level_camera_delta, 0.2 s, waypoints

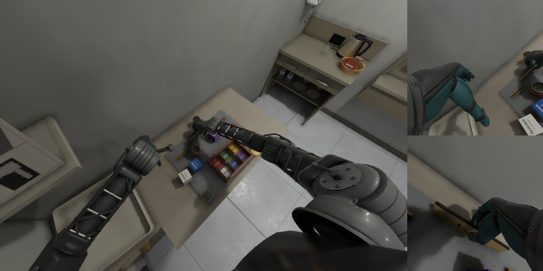R -38 879 506, -5 100 4, -70 -6 71, 20, tips 15 29 124, 24 64 125, 6 64 125, -10 40 66. L -210 571 228, 0 100 0, 55 0 -83, 96, tips 15 12 123, 21 -106 124, 4 -106 125, -13 -107 122. Base. Camera 927, 0 88 47, 100 0 0

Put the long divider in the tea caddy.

R500500500500500500493t500505500i500496500m500495500r500500500 L500500500 B500500500
